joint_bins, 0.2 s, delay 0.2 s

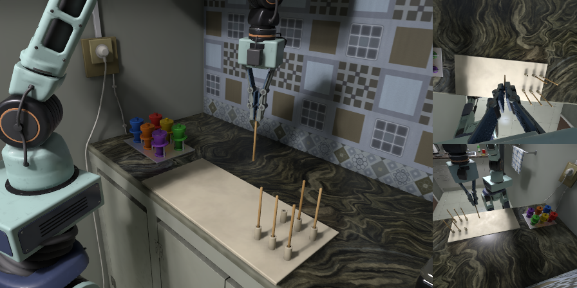R joints 55 24 15 85 -6 72 -40, 401 -359 275, 0 0 -100, 0 -100 0, 4. Torso joints 391. Base. Camera -378 -642 560, 81 41 -42, 46 -89 2

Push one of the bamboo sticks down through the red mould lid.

116 123 135 134 127 128 148 0 128 128 128 128
